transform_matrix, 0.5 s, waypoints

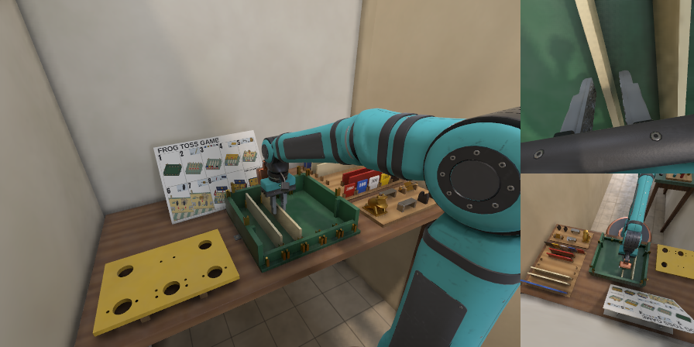R 562 -8 868, 1 0 -100, 2 100 1, 27. Base. Camera -72 333 1354, 83 -36 -43, -43 -90 -6
matrix: -1.000 0.022 0.007 0.562 0.022 1.000 0.005 -0.008 -0.007 0.005 -1.000 0.868; gripper: 0.027
base: 0.000 0.000 0.000

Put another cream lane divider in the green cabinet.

matrix: -1.000 0.014 0.001 0.567 0.014 1.000 -0.004 -0.019 -0.001 -0.004 -1.000 0.937
base: 0.001 -0.001 0.000
